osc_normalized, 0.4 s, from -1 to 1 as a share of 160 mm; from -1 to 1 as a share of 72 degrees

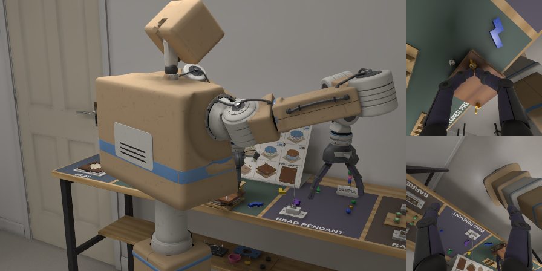R 320 -362 212, 0 0 -100, -84 54 0, 126, tips 0 -75 146, 0 74 147. L 415 129 63, 0 0 -100, -57 -82 0, 0, tips 0 8 145, 0 -6 146. Base. Camera -726 -992 692, 63 73 -26, 75 -66 -1

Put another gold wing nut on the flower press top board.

[0.000, 0.000, 0.000, 0.000, 0.000, 0.000, -1.00, 0.000, 0.000, 0.000, 0.000, 0.000, 0.000, 0.015, 0.010, 0.000, 0.001, 0.001, -0.182, 1.00, 0.000, 0.038, 0.022, 0.000, -0.053, 0.039, 0.000, 0.000, 0.000]
